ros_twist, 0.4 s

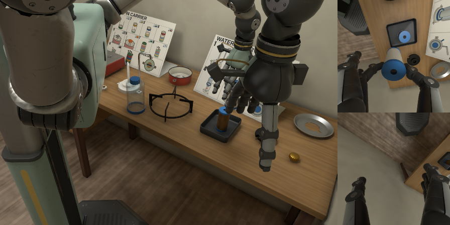R 457 -343 1229, 0 0 -100, 0 100 0, 126, tips 0 -75 145, 23 74 147, 0 74 147, -23 74 147. L 579 115 1043, 1 0 -100, 82 58 1, 38, tips 0 29 144, 23 -78 145, 0 -27 146, -23 -80 145. Base. Camera 271 -712 1550, 7 80 -60, 100 -6 4

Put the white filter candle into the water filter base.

right_twist: {linear: {x: -0.001, y: 0.003, z: 0.001}, angular: {x: 0.00, y: 0.00, z: 0.00}}
right_gripper: {position: 0.126}
right_thumb: {thumb_x: 0.000, thumb_y: 0.000, thumb_z: 0.000}
right_index: {index_x: 0.000, index_y: 0.000, index_z: 0.000}
right_middle: {middle_x: 0.000, middle_y: 0.000, middle_z: 0.000}
right_ring: {ring_x: 0.000, ring_y: 0.000, ring_z: 0.000}
left_twist: {linear: {x: -0.001, y: 0.003, z: 0.000}, angular: {x: 0.00, y: 0.00, z: 0.00}}
left_gripper: {position: 0.023}
left_thumb: {thumb_x: 0.000, thumb_y: 0.000, thumb_z: 0.000}
left_index: {index_x: 0.000, index_y: 0.000, index_z: 0.000}
left_middle: {middle_x: 0.000, middle_y: 0.000, middle_z: 0.000}
left_ring: {ring_x: 0.000, ring_y: 0.000, ring_z: 0.000}
cmd_vel: {linear: {x: -0.090, y: 0.057}, angular: {z: 0.474}}
